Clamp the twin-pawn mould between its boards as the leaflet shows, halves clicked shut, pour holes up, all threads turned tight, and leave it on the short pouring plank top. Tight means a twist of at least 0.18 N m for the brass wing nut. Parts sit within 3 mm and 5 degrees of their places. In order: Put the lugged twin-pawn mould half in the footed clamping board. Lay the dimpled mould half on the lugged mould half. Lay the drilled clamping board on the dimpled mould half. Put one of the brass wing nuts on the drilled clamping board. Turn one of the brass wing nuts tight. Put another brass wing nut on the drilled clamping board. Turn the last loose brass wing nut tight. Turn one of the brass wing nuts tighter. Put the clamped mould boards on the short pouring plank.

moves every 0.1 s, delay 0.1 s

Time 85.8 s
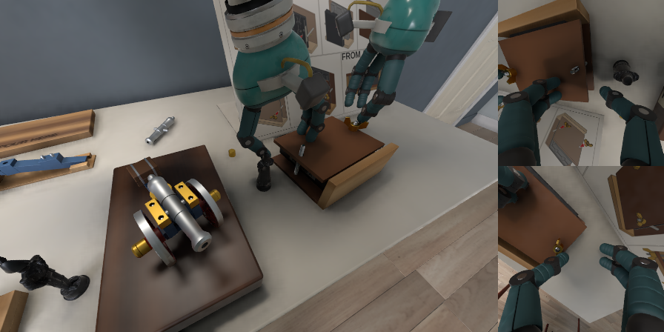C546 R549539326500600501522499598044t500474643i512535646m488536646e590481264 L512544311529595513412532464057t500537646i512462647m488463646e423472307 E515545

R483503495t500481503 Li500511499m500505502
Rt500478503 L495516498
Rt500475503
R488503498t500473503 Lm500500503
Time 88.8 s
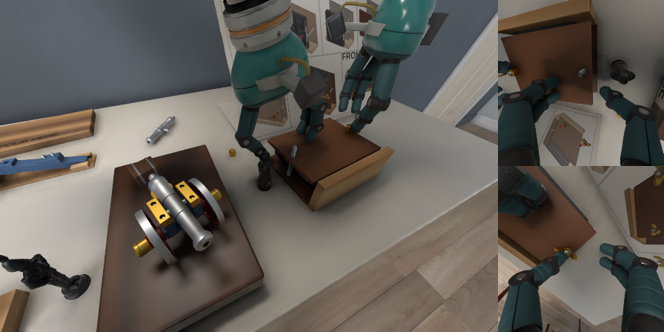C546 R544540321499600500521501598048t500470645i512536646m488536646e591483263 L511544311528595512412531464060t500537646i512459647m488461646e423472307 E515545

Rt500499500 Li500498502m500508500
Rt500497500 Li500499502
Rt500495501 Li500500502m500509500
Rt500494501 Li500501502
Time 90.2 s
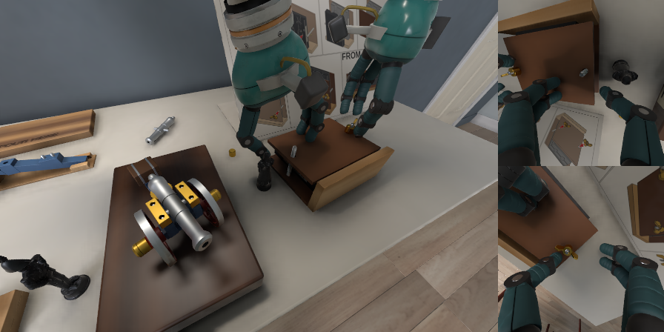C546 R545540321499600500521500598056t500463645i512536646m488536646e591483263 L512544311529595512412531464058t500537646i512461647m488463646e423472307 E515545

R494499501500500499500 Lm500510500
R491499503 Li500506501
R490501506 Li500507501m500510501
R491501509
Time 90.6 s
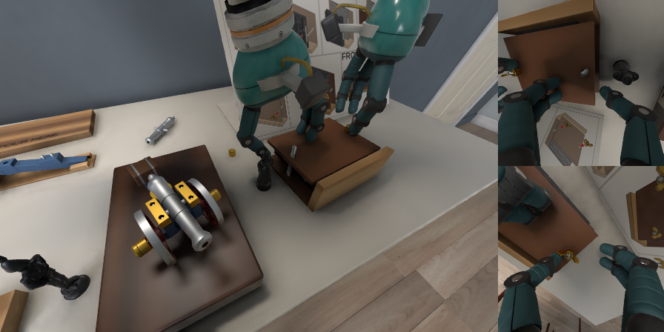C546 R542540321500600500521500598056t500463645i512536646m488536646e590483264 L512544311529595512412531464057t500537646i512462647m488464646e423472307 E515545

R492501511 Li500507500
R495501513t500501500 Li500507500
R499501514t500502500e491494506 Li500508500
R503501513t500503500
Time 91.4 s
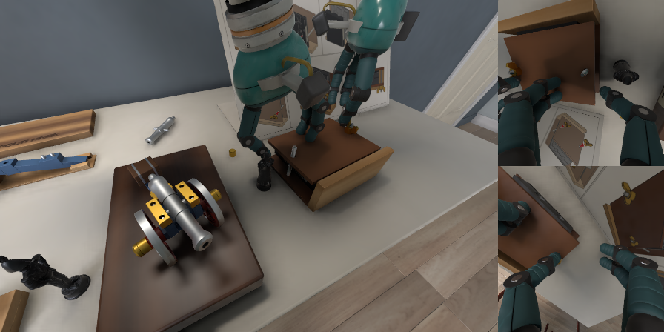C546 R542540330500600500521500598057t500462646i512536646m488536646e583481268 L512544311529595513412532464057t500537646i512462647m488464646e423472307 E515545

R514502499 Li500510499
R513502495
R510501492
R507501490t500498500 Li500510499
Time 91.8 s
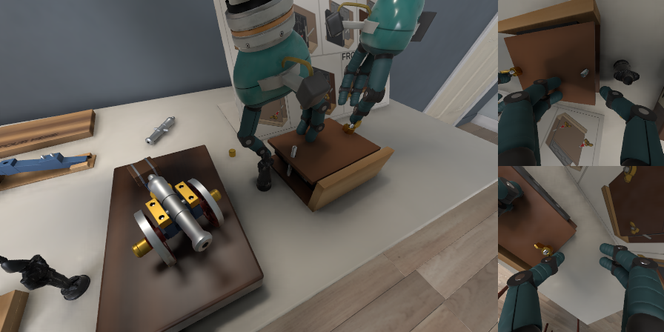C546 R547540328500600500522500598052t500467646i512536646m488536646e586481266 L512544311529595513412532464056t500537646i512463647m488464646e423472307 E515545

R503501489
R499502489t500496500 Li500511498
R495502489t500495500
R492501491 Lm500508501
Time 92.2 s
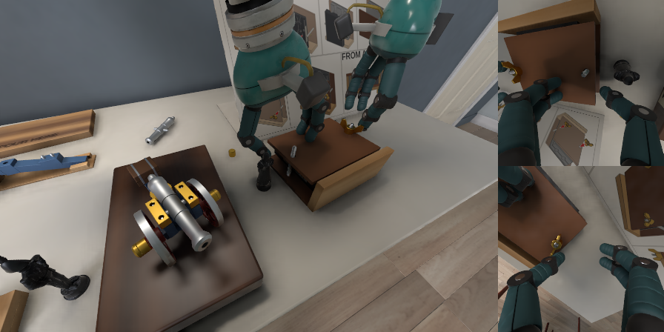C546 R548540323500600500521500598052t500467645i512536646m488536646e591482263 L512544311529595513412532464056t500537646i512464646m488465646e423472307 E515545

R490501494t500494500
R492501497
R496501500 Li500509500
Rt500497500
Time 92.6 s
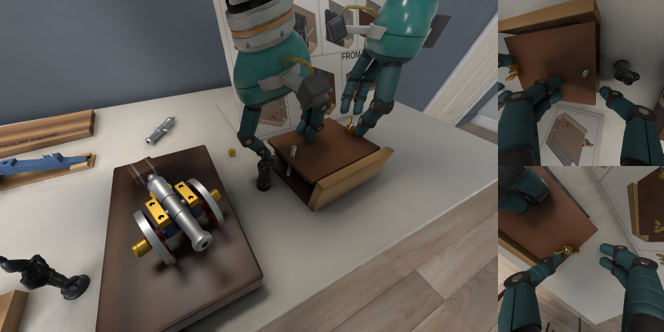C546 R545540321500600500521500598056t500462645i512536646m488536646e591482263 L512544311529595513412532464055t500537646i512465646m488465646e423472307 E515545

Lm500507502
hold
Rt500499501 Li500508500
hold
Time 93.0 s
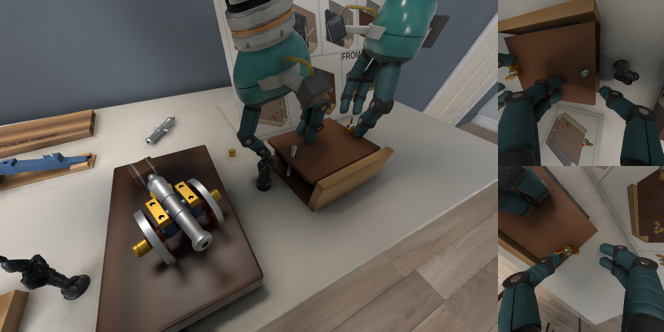C546 R545540321500600500521500598057t500461645i512536646m488536646e591482263 L512544311529595513412531464055t500537646i512465646m488464647e423472307 E515545

R497500501
R493499502 Lm500507501
R490500505t500499500
R489500507t500501500
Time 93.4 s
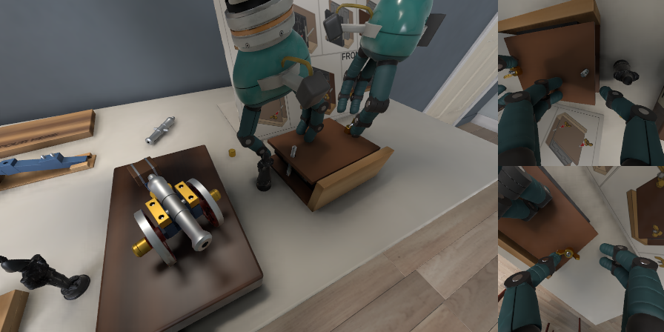C546 R543540321500600500521500598058t500461646i512536646m488536646e590482264 L512544311529595513412532464055t500537646i512464647m488464647e423472307 E515545

R491501509
R495501512 Lm500506501
R498501514t500502499
R502501514t500503499 Li500508500
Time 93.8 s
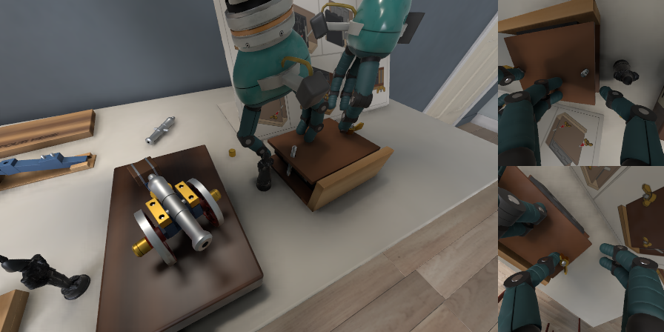C546 R540540325500600500521500598059t500460646i512536646m488536646e586482266 L512544311529595513412531464055t500537646i512464647m488464647e423472307 E515545

R506501513t500504499
R510501511t500505499
R512501507t500506499 Li500508500
R514501503t500506500
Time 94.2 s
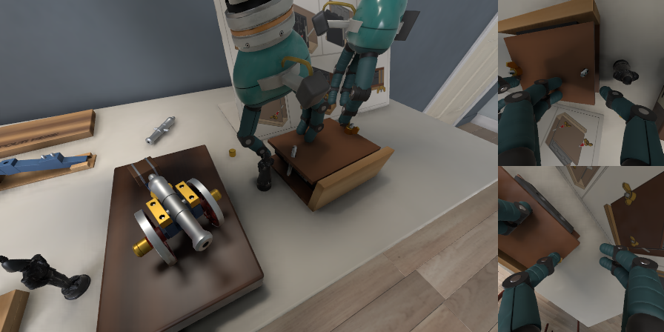C546 R542540329500600500521500598058t500461645i512536646m488536646e583481268 L512544311529595513412532464056t500537646i512464647m488464647e423472307 E515545

R510502502t500505500
R504502502
R499502502
Rt500499500
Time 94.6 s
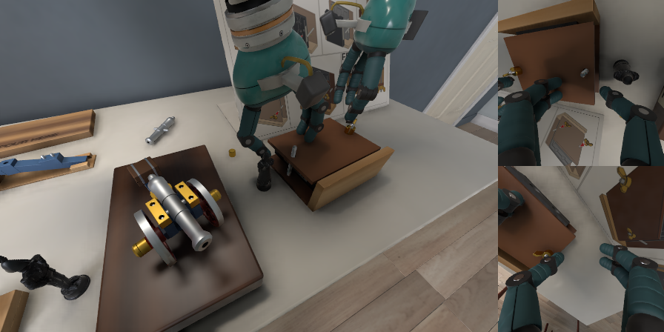C546 R545540330500600500521500598053t500466645i512536646m488536646e584481267 L512544311529595513412532464056t500537646i512464647m488464647e423472307 E515545

R500501501t500498500
Rt500497500 Li500508499
Lt500498499m500507500
R501494501 L497505499t500490500i500512500m500512500
R501483501 L497489499t500488500m500513500
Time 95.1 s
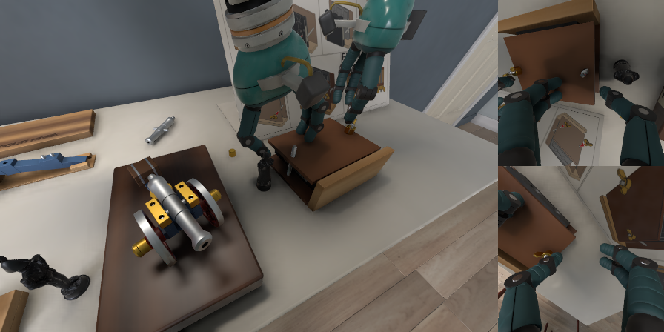C546 R544539330500600500521500598055t500464645i512536646m488536646e584481267 L512544311529595512412531464055t500536645i512464646m488464647e423472307 E515545

R500477501 L496470501497496505500t500489500i500512500
R499477500e501484502 L494456503497491503500t500495500i500505500
R499487499 L482463503496479504500t500497499i500502499
R500497499 L470478504494467505500t500499500i500501500
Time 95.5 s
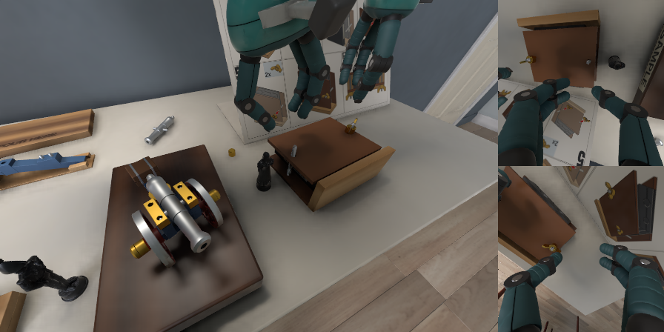C546 R544529330500600501521499598056t500463645i512536646m488536646e585476268 L509529311523597511415525453031t500525646i512476647m488476647e422464308 E515545

L464486506493461504500t500496499i500503499m500503499
L462487507493459504500t500492498i500506499m500506498
L462487507493458505500t500501500i500501500m500501500
L462488507493458505500t500503501i500499501e480486492
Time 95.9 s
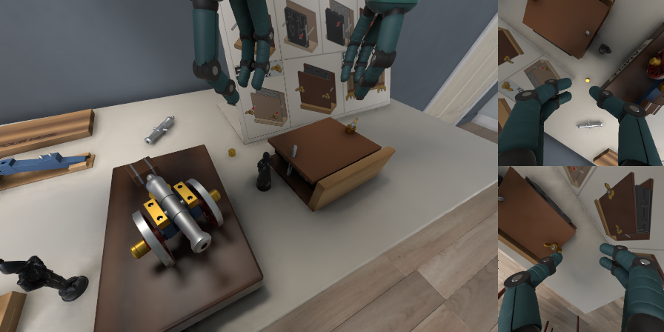C546 R545529330500600500521500598056t500463645i512536646m488536646e585475268 L493522314510599512455515412023t500519644i512480646m488480646e414458305 E515545

L462489507494459504500
L462489506494459504500
L461490505494458503500
L460491505495457503500
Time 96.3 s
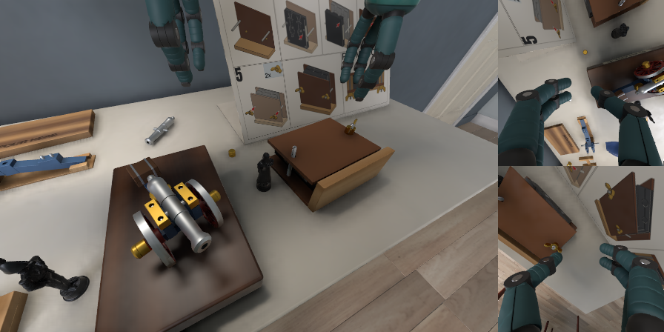C546 R544529330500600500521500598056t500463645i512536646m488536646e585475268 L476516316499600505515505401028t500524646i512478647m488478646e404453301 E515545

L458493504496457503500
L458494504498458502500
L458496503499458502500e471490479
L457497502500457502500
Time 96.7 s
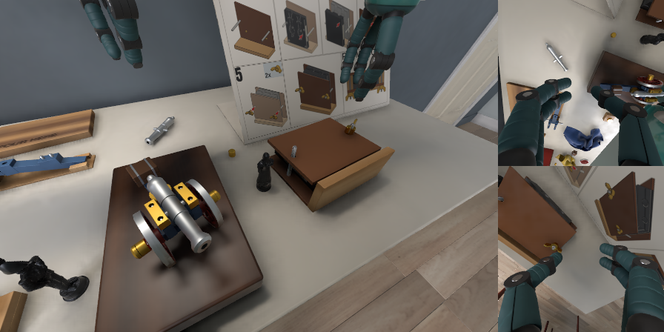C546 R544529330500600500521500598056t500463645i512536646m488536646e585475268 L457513318496600499571502430028t500524646i512478647m488478646e392449294 E515545

L456498501501457502500
L456500500501457501500
R500501500 L456500500502457501500
L456500500502457502500
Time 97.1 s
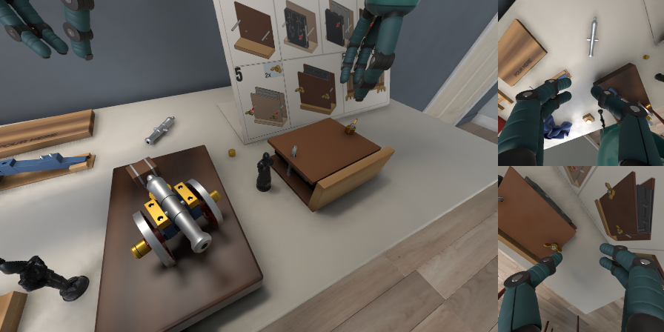C546 R544530330500600500521500598056t500463645i512536646m488536646e585475268 L438512318495600497599504488028t500524646i512478647m488478646e379446283 E515545

L456500500502457502500
L457501500501458502500
L470501500501470501500
L488501500
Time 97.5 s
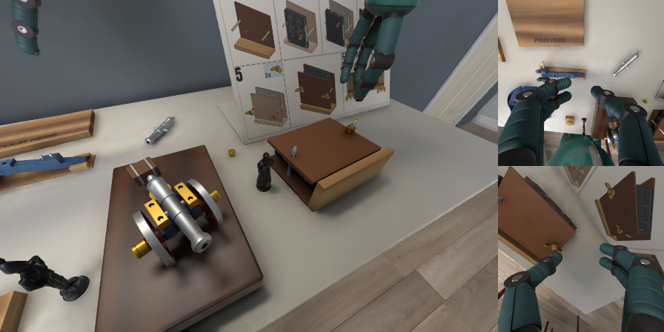C546 R545530330500600500521500598056t500463645i512536646m488536646e585475268 L419512318495600497587506548028t500524646i512478647m488478646e369443270 E515545

hold
hold
L501500500500500500500
L500500500
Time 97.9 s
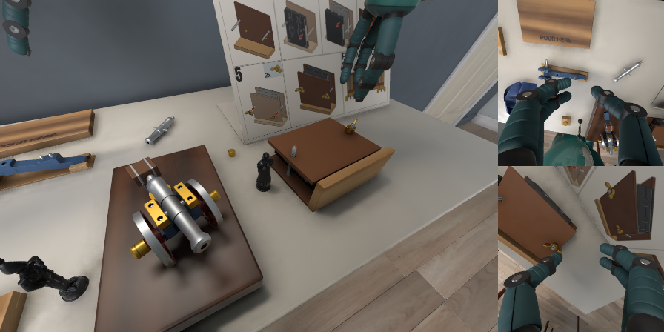C546 R545530330500600500521500598056t500463645i512536646m488536646e585475268 L418512318495600497585506553028t500524646i512478647m488478646e368443268 E515545

hold
R499500499
hold
R500500499
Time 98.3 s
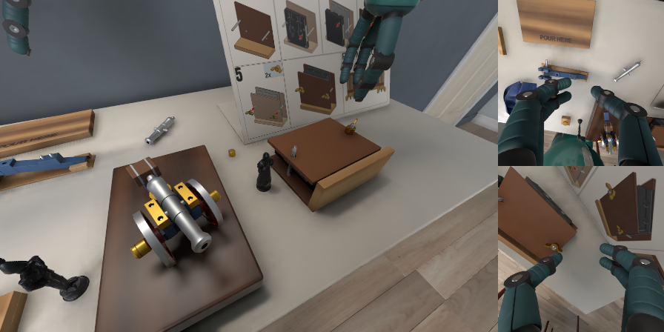C546 R544530330500600500521500598056t500463645i512536646m488536646e585475268 L418512318495600497585506553028t500524646i512478647m488478646e368443268 E515545

hold
hold
L483501500501482501500
L465502500502464501500
L458503499502457501500
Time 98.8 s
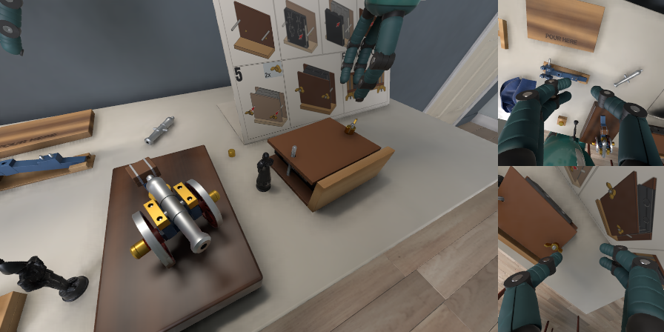C546 R544530330500600500521500598056t500463645i512536646m488536646e585475267 L413512318495600498574506567028t500524646i512478647m488478646e367443266 E515545

L459504499502457501500
L460505499502457502500
L461505500502457502500
L462506500502457501500
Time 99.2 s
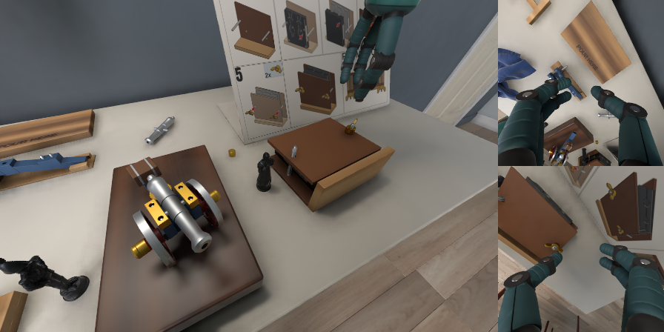C546 R544530330500600500521500598056t500463645i512536646m488536646e585475268 L395513317495600497518504598028t500524646i512478647m488478646e363441256 E515545

L462506498502457501500
L462506498502457502500
L462506499502457502500
L462507500502458502500
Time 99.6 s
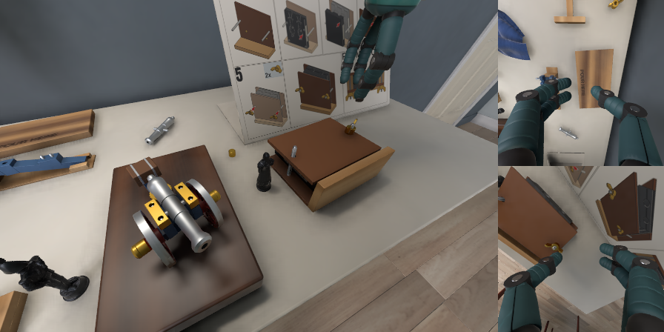C546 R544529330500600500521500598056t500463645i512536646m488536646e585475268 L379516317495600497454500589028t500524646i512478647m488478646e361439250 E515545

L462509499502458501500
L463510499502457501500
L463511500502457502500
L464512500502457502500
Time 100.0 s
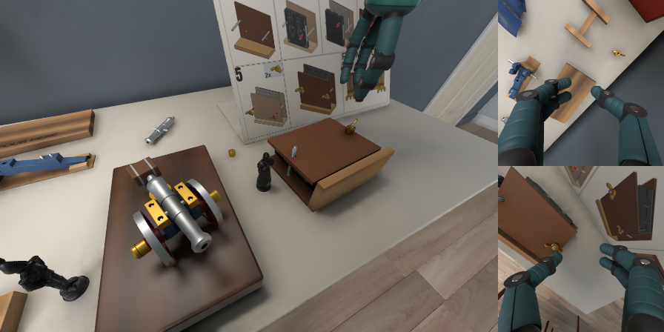C546 R544530330500600500521500598056t500463645i512536646m488536646e585475268 L362520316495600497410497543028t500524646i512478647m488478646e361438248 E515545

L464514500502457502500
L465515500502457502500
L466516501502458502500
L467515501502461502500
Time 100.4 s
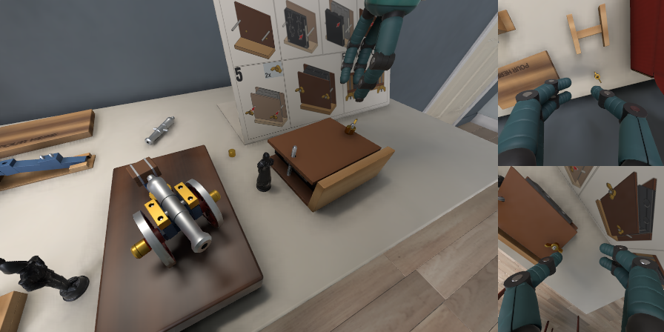C546 R544530330500600500521500598056t500463645i512536646m488536646e585475268 L347526317495600497402494479028t500524646i512478647m488478646e361440250 E515545

L470514501502464502500
L477511501502472501500
L484508500502481501500
L492503500501490501500
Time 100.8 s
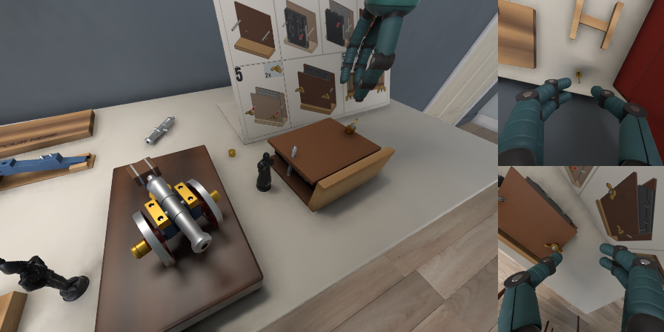C546 R544530330500600500521500598056t500463645i512536646m488536646e585475268 L335531317495600497423494436028t500524646i512478647m488478646e361444254 E515545

L498501500
hold
hold
L500500500500500500500
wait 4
L500500499
hold
